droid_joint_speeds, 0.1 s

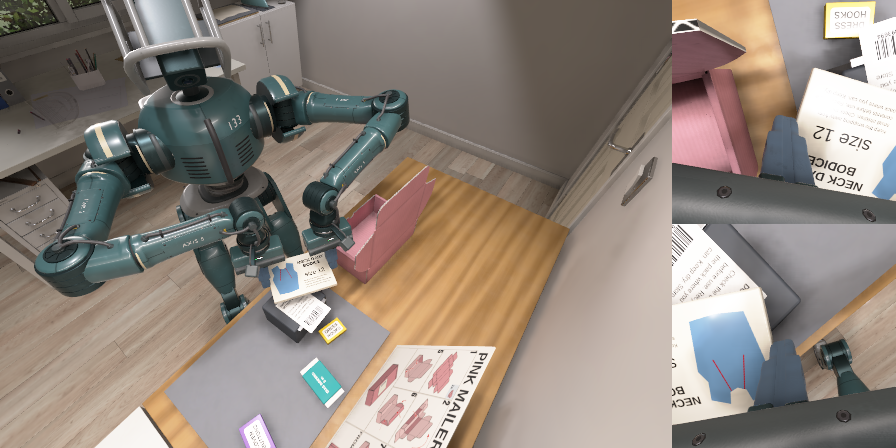R joints 93 21 -93 108 83 -90 97, 413 -36 943, 15 -6 -99, -18 -98 3, 0. L joints 104 38 -108 111 87 -75 65, 451 133 937, 18 1 -98, -15 -99 -4, 0. Torso joints 374. Base. Camera 847 -90 1621, -56 33 -76, 53 85 -1

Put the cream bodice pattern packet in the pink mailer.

[0.00, 0.03, 0.01, 0.05, 0.00, 0.00, 0.01, 1.00, 0.01, -0.02, 0.00, 0.02, 0.00, -0.02, 0.04, 1.00, 0.000, -0.013, 0.073, 0.43]
